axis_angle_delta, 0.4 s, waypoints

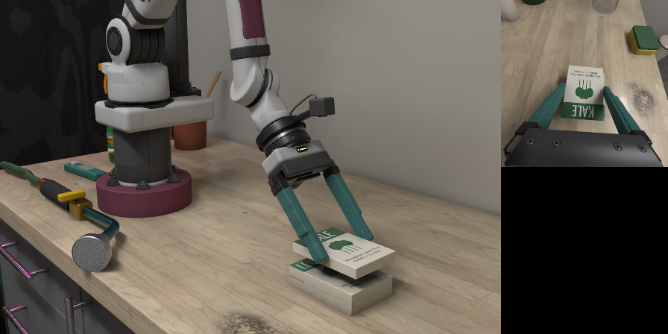R 452 24 970, 68 1 -73, 0 -100 -1, 74. Camera 896 -489 1258, -74 61 -27, 64 77 -1

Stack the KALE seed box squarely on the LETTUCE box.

position: 0.5 -1.1 -1.3; rotation: -0.71 -0.70 -0.05 0.5; gripper: 7.2
